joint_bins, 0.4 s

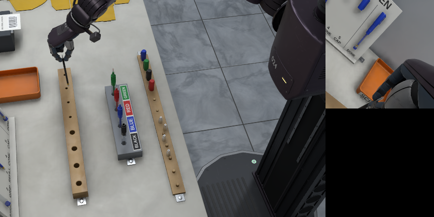R joints 104 44 -123 75 79 -40 45, 642 -269 167, 0 0 -100, 100 -5 0, 0, tips 13 32 104, 13 47 105, 6 37 58, -8 34 52, -18 34 47. Torso joints 673. Base. Camera 670 664 1146, -21 -57 -80, -96 27 6

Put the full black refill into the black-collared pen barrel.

156 129 129 187 104 94 184 0 128 128 128 128 128 128 128 128 128 128 128 129 128 128 128 129 128 128 128
